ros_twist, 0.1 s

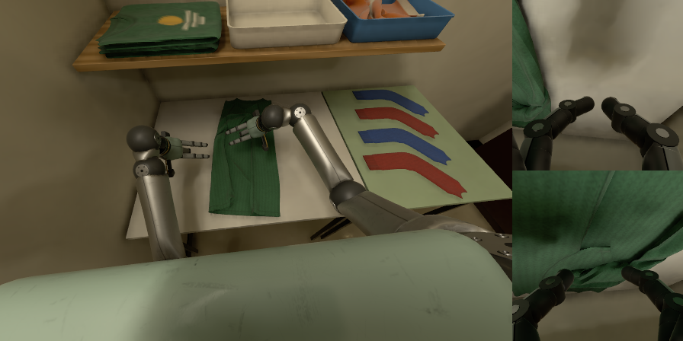R 668 -43 832, 52 29 -80, -35 93 10, 49, tips 0 -34 145, 23 103 129, 0 32 147, -23 102 129. L 567 238 851, 46 -4 -89, 1 100 -4, 7, tips 0 13 145, 23 -101 130, 0 -11 146, -23 -99 132. Base. Head -6 59. Camera 122 -7 1413, 51 -6 -86, -11 -99 0

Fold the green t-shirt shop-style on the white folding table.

right_twist: {linear: {x: 0.078, y: 0.066, z: -0.010}, angular: {x: -0.03, y: 0.15, z: -0.03}}
right_gripper: {position: 0.026}
right_thumb: {thumb_x: 0.000, thumb_y: 0.137, thumb_z: -0.030}
right_index: {index_x: 0.000, index_y: -0.015, index_z: 0.017}
right_middle: {middle_x: 0.000, middle_y: -0.199, middle_z: -0.050}
right_ring: {ring_x: 0.000, ring_y: -0.032, ring_z: 0.032}
left_twist: {linear: {x: 0.000, y: 0.000, z: 0.000}, angular: {x: 0.00, y: 0.00, z: 0.00}}
left_gripper: {position: 0.007}
left_thumb: {thumb_x: 0.000, thumb_y: 0.000, thumb_z: 0.000}
left_index: {index_x: 0.000, index_y: 0.000, index_z: 0.000}
left_middle: {middle_x: 0.000, middle_y: 0.000, middle_z: 0.000}
left_ring: {ring_x: 0.000, ring_y: 0.000, ring_z: 0.000}
cmd_vel: {linear: {x: 0.000, y: 0.000}, angular: {z: 0.00}}
head: {pan: 0.00, tilt: 0.00}
